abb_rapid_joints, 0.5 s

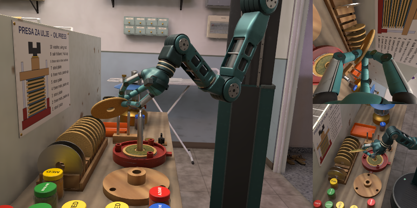R joints 45 16 115 3 -103 64, 377 -403 217, 7 -83 -55, -50 -51 70, 4, tips 0 -16 153, 7 4 150, -7 4 150. Torso joints 739. Base. Camera 1172 -85 374, -95 -25 -20, -26 96 4
MoveAbsJ [45.2,16.2,115.3,2.9,-102.7,63.6], vmax, fine, tool0;
g_MoveTo 4.3;
Set_thumb [0.0,-16.3,152.7];
Set_index [6.5,3.8,149.9];
Set_middle [-6.5,3.8,149.5];
Set_torso [738.7];
Set_base [0.0,0.0,0.0];

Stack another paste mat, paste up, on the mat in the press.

MoveAbsJ [35.8,3.9,122.8,-21.0,-103.7,56.1], vmax, fine, tool0;
g_MoveTo 0.0;
Set_thumb [0.0,-0.1,144.6];
Set_index [-6.3,-4.1,141.0];
Set_middle [6.3,-3.1,140.6];
